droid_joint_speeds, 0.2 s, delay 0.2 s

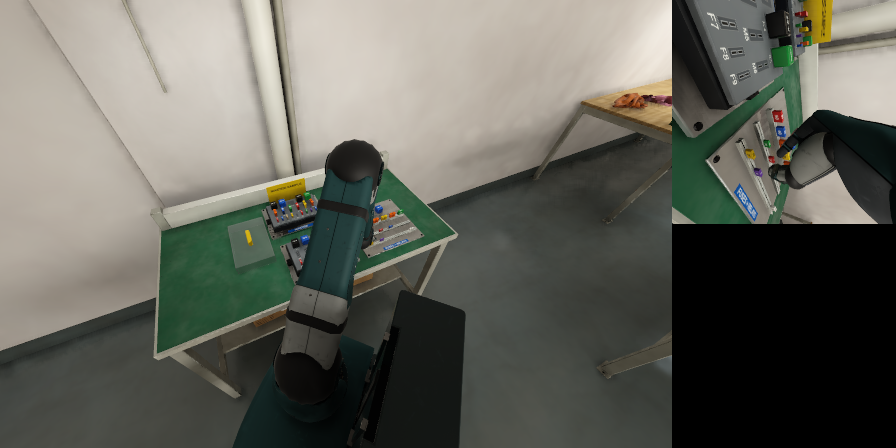R joints 86 43 121 -36 -56, 84 -561 876, -46 -47 -75, 72 -70 -1, 6, tips 15 32 124, 16 62 126, 6 44 74. Torso joints 665. Base. Head -68 46. Camera -30 98 1618, 26 -64 -72, -93 -38 0

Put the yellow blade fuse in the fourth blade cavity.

[0.01, 0.10, -0.05, -0.04, -0.04, 0.94, 0.000, 0.000, 0.000, 0.000, 0.000, 0.000, 0.000, 0.000, 0.000, 0.000, 0.000, 0.000, 0.00, 0.00, 0.00]
